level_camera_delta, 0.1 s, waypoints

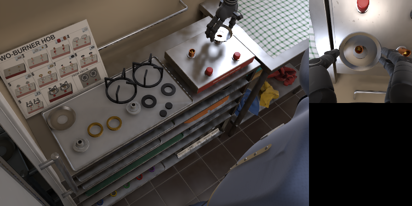R 373 1091 1104, -1 100 0, -81 -1 -59, 115, tips 0 -71 177, 15 67 178, -15 67 178. Base. Camera 1229, 4 85 53, 100 -4 0

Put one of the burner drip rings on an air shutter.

R504521503501502499486t500509501i500494501m500494501 B500500500
